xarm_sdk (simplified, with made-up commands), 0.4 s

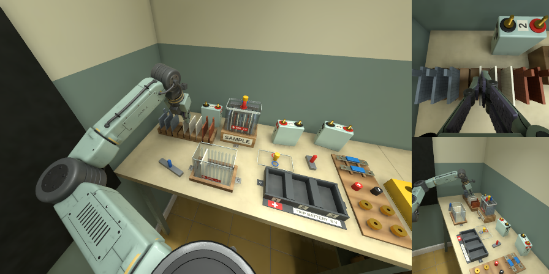R 821 68 100, 42 -15 -90, -34 -94 0, 3. Base. Head -2 42. Camera 240 -3 496, 74 -3 -67, -3 -100 0
arm.set_servo_cartesian([820.6, 68.1, 99.8, 179.9, -26.2, -19.7])
arm.set_gripper_position(24)
base.move(0.0, 0.0, 0.0)
head.move(-2.0, 41.9)

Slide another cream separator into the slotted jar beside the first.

arm.set_servo_cartesian([820.6, 68.1, 103.0, 179.9, -26.2, -19.7])
arm.set_gripper_position(0)
base.move(-0.1, 0.1, 0.0)
